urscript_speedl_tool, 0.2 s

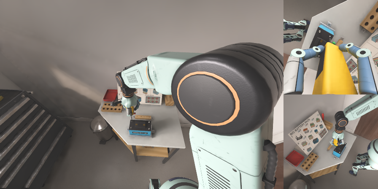R -70 511 347, -1 100 0, 7 0 100, 41, tips 0 -26 145, 27 15 146, -25 15 146. Base. Camera 741, 0 72 69, 100 0 0

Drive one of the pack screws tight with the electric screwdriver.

speedl(in_tool([0.000, -0.004, 0.008, 0.00, 0.00, 0.00]), a=5)
rq_move(208)
set_thumb([0.000, 0.000, 0.000])
set_index([0.000, 0.000, 0.000])
set_middle([0.000, 0.000, 0.000])
set_base([0.000, 0.000, 0.00])
